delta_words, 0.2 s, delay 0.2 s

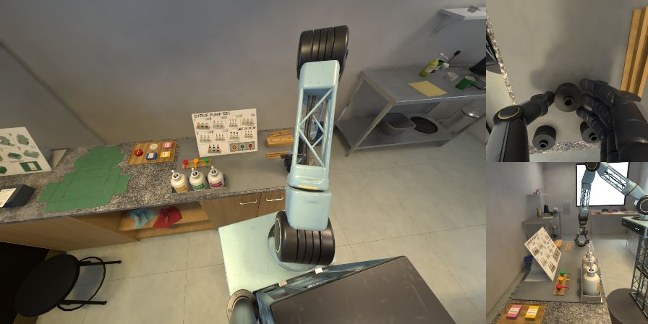R 322 901 595, 0 100 4, -1 -4 100, 47, tips 0 -34 175, 30 31 177, 0 37 178, -30 30 177. Base. Camera 940, 0 81 58, 100 0 0

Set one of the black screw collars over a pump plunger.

R left 21 up 43 near 6 ccw 13 close 15t500507499i500497500m500488498r500496500 B500500500
